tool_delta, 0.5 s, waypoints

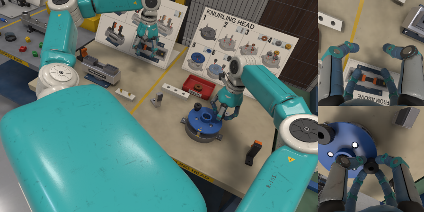R 304 588 553, 0 100 -1, 84 0 -55, 26, tips 0 -20 123, 20 0 124, 0 20 124, -20 0 123. L 13 527 817, 0 100 1, -76 1 -64, 59, tips 0 36 123, 36 0 123, 0 -36 123, -37 0 123. Base. Camera 681, 9 72 69, 99 -13 0

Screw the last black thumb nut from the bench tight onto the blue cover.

R500500500499500364511t500495499i504500499m500506499r495500500 L500500500500501500499t500499500i500500500m500500500r500500500 B500500500
